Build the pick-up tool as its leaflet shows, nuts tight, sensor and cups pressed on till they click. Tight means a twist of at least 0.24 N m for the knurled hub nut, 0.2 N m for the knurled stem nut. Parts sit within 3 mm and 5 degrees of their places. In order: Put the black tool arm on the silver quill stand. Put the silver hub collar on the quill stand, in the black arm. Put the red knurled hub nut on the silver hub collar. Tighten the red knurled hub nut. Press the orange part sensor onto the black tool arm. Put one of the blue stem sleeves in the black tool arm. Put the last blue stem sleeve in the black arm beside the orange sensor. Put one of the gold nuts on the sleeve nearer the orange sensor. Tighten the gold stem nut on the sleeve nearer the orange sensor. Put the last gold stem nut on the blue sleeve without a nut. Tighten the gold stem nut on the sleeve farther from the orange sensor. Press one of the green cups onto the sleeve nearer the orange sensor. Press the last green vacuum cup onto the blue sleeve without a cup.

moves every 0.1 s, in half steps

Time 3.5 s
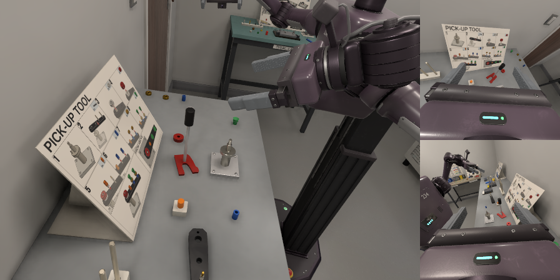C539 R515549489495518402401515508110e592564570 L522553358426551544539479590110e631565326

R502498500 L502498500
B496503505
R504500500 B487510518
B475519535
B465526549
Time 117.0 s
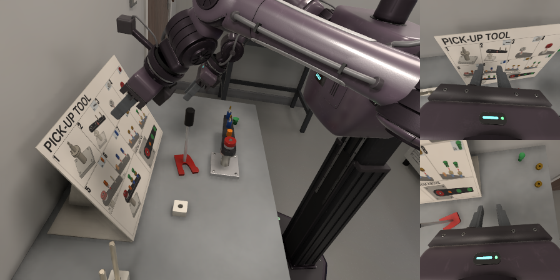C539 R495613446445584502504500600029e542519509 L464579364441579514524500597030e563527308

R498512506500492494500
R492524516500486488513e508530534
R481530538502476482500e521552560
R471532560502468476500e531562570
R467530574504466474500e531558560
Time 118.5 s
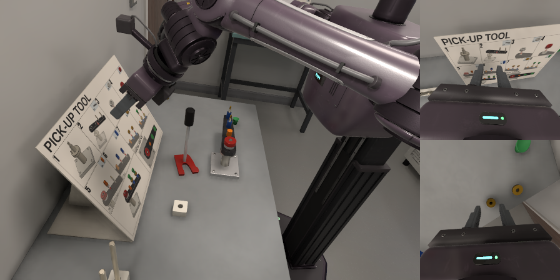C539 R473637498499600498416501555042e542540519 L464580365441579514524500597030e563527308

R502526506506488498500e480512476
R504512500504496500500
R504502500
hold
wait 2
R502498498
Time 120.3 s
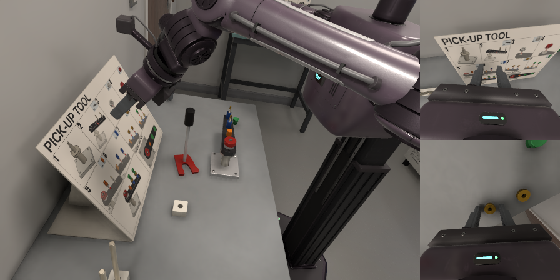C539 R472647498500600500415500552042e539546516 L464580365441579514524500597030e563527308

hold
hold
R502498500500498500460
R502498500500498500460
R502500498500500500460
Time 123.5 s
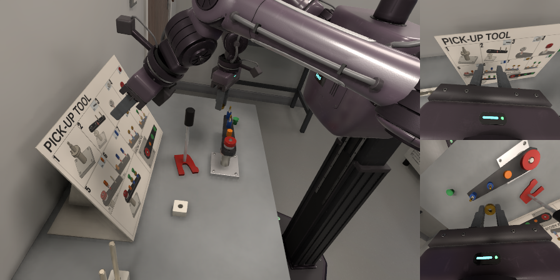C539 R525611433499600500457500410024e539517502 L464580364441579514524500597030e563527308

R532492474500458498500
R516506488500474498500
R506514498500488500500
R502510502
hold
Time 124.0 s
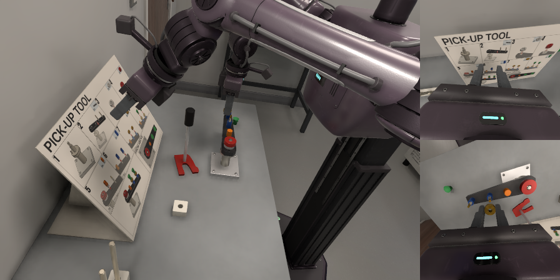C539 R529612429500600500478500402024e538516498 L464580364441579514524500597030e563527308

hold
hold
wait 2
R500500504
hold
hold
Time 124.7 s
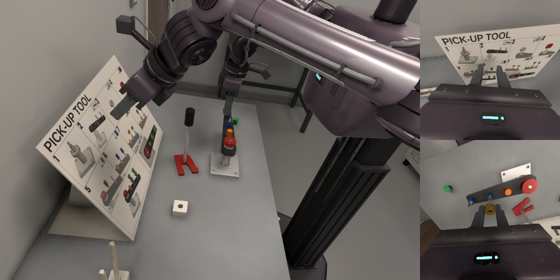C539 R529612430500600500478500402024e538517499 L464580364441579514524500597030e563527308

hold
R506498500
R510500498
R512500498
R514498498
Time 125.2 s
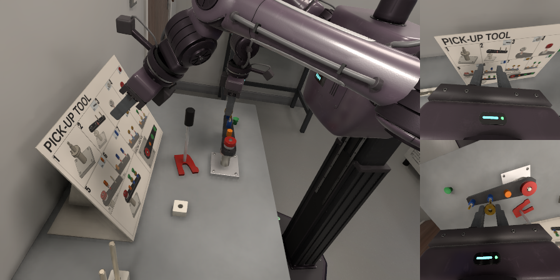C539 R531613429500600500478500402024e538517498 L464580364441579514524500597030e563527308

R514498498
R512500498
R510502498
hold
R506500500
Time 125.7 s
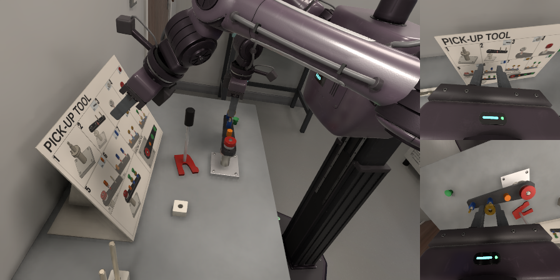C539 R533613428500600500478500402024e537517498 L464580364441579514524500597030e563527308

hold
R504504500
R502508502
R502510502
R502510500
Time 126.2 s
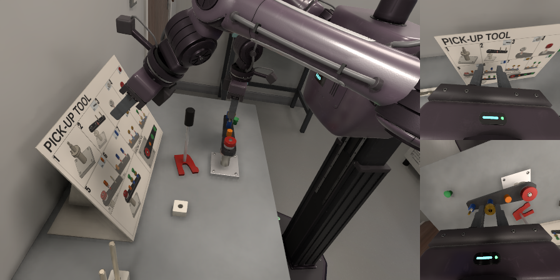C539 R533615428500600500478500402024e537518497 L464580364441579514524500597030e563527308

R502510500
R502510502
R502510502
R502508500
R502508500
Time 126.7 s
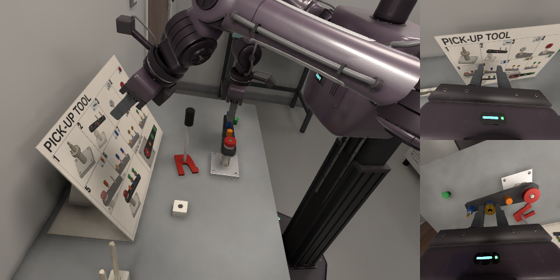C539 R533618428500600500478500402024e536519496 L464580364441579514524500597030e563527308

R502508502
hold
R504500502
hold
hold
R504500502500544500500
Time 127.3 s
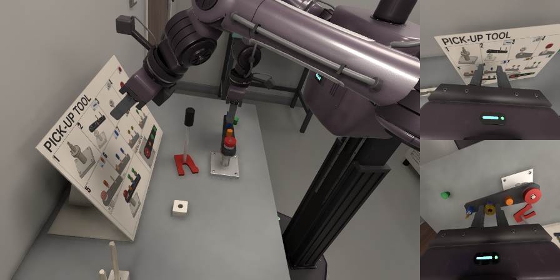C539 R533619428500600500474500404024e535520496 L464580364441579514524500597030e563527308

R504500502500588500500
R504500502500604500500e494514504
R504500502498606500500
R504500502498606500500
R504500502500606500500e500496498
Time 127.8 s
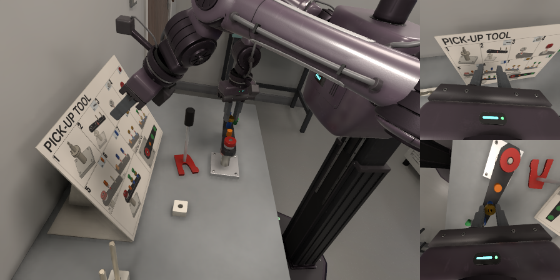C539 R533619428500600500405500469024e534524498 L464580364441579514524500597030e563527308

R504500504500604500500e504486494
R504500504500604500500
R506500504500606500500
R506500504500606500500e500498496
R506500504500606500500e502490494
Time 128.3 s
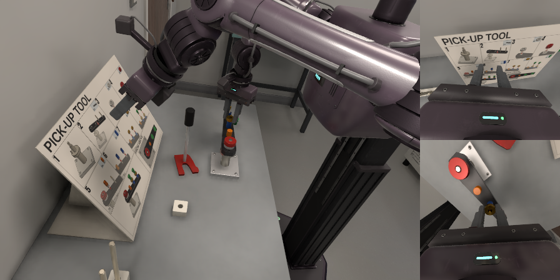C539 R533619428499600500422500563024e534523497 L464580364441579514524500597030e563527308

R506500504500606500500
R506500502500604498500e494514502
R508500502500604498500e500494494
R508500502500606500500e500494496
R508500502500606500500e496510500
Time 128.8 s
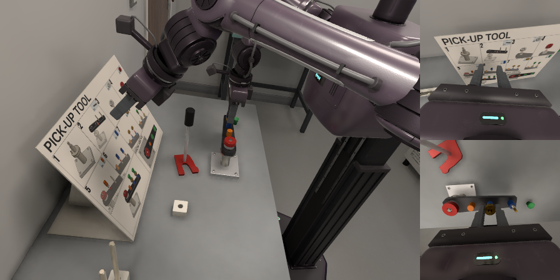C539 R533619428499600500511500599024e534522497 L464580364441579514524500597030e563527308

R508500502498604498500e496516504
R508500502498604498500e502496498
R508500500498606498500e502492496
R506500500500606500500e496508500
R506500500498604500500
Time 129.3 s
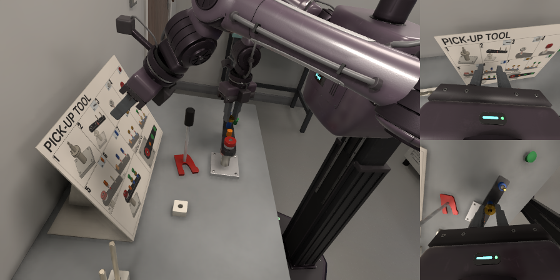C539 R533619429499600501590500544024e534523497 L464580364441579514524500597030e563527308

R506500500498604500500e500500498
R506502500498606500500e504486494
R506502500498606500500
R506502500500604500500
R506502500500604498500e498498496
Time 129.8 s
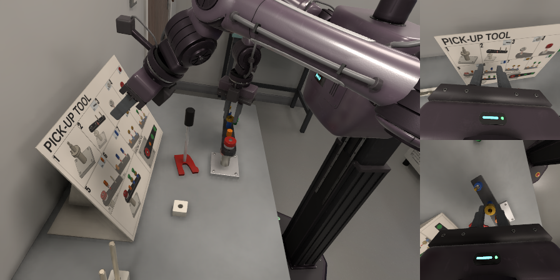C539 R533619429499600500586501449024e534524497 L464580364441579514524500597030e563527308

R504502500498606500500e502490496
R504502500500600500514
R504502500500568498509
R504502500498534500500
R504502500498514500500
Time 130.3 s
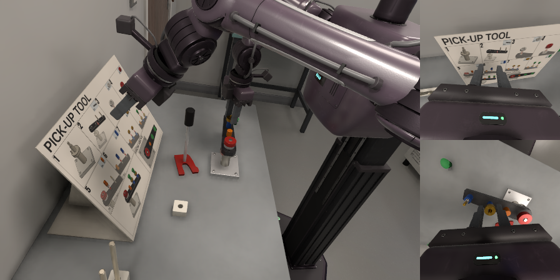C539 R533619428500600500539500408033e534524497 L464580364441579514524500597030e563527308

hold
R502498500500502500500
hold
hold
hold
R502498502500456500500e504490496
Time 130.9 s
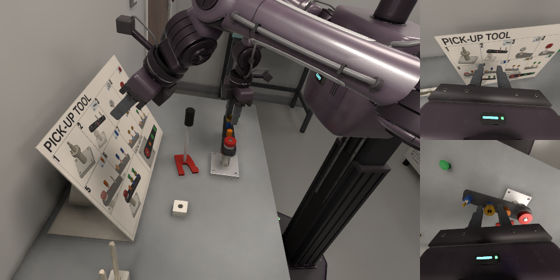C539 R533619428500600500538500407033e534524497 L464580364441579514524500597030e563527308

R502498502500410500500
R502498502500396500500
R502498500500396500500e504482492
R500498502500396500500
R502498500500396500500
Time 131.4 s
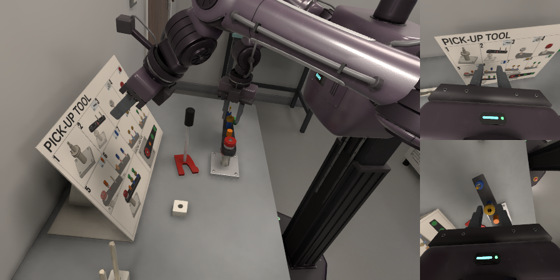C539 R533619428500600500597500476033e535520496 L464579364441579514524500597030e563527308

R502500502500396500500e506484492
R502498502500396500500
R502498502500396500500
R502498500500396500500e506482490
R502498502500398502500
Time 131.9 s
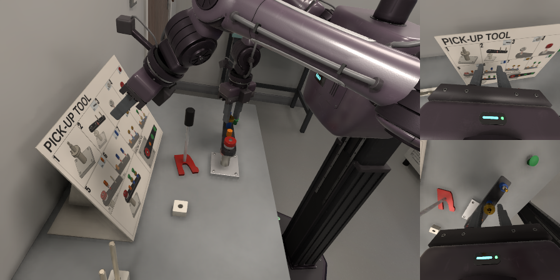C539 R533619429500600500573500569033e537515494 L464580364441579514524500597030e563527308

R502498500500396500500
R502498502500396500500e508480490
R502498500500396500500
R502500502500396500500
R502500502500396500500e508484490
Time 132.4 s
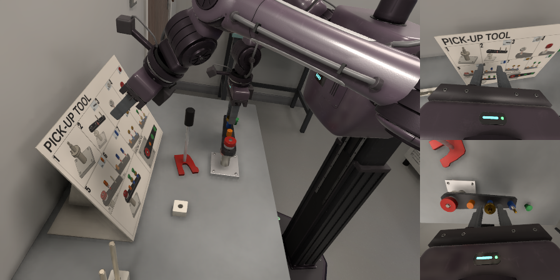C539 R533619428500600500482500598033e539510492 L464580364441579514524500597030e563527308

R502498502500396500500
R502498500500396500500
R502498500500398500500e508482490
R502498502500396500500
R502498502500396500500e512480486
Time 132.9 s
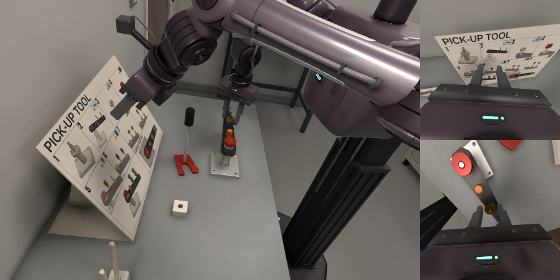C539 R533619428500600501407499538033e542505489 L464580364441579514524500597030e563527308

R502498500500396500500
R500498500500396500500e504494494
R502498502500396498500e498502500
R502498502500398498500
R502500502500398500500e496504500
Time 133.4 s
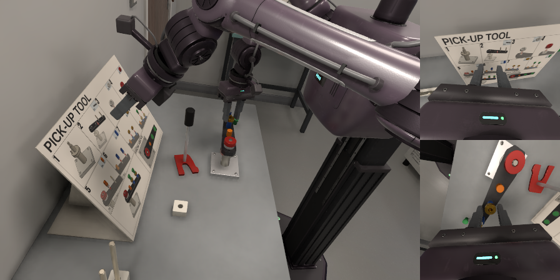C539 R533619428500600500418500443033e544502487 L464579364441579514524500597030e563527308

R502500502500396500500
R502498502500396500500
R500498502500396500500
R502498500500402500467
R502498500500432500500
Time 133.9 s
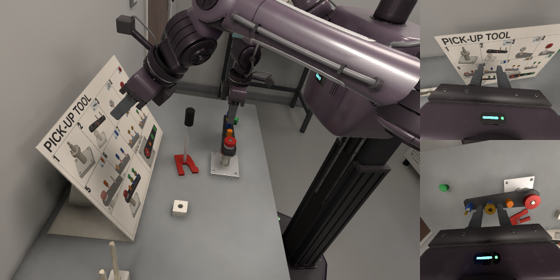C539 R533618428500600500502500400033e546500485 L464580364441579514524500597030e563527308

R502498502500466500500
R502500502500488500500
R502500502
hold
hold
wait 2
